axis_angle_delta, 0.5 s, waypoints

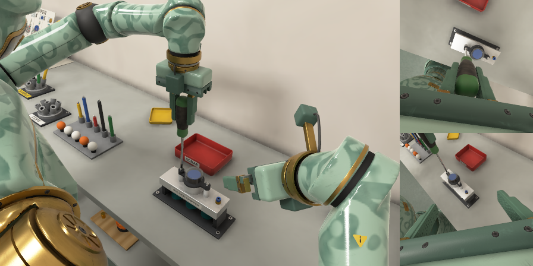R 418 -259 271, 29 69 -66, 92 -39 0, 110. L 433 -24 273, 0 0 -100, 34 -94 0, 29. Base. Camera 80 -455 614, 57 60 -57, 75 -66 5

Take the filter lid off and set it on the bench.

right position: 0.0 0.0 0.0; gripper: 11.0
left position: -0.3 0.1 0.1; rotation: 0.00 0.01 1.00 38.9; gripper: 0.0
base: 0.0 0.0 0.0
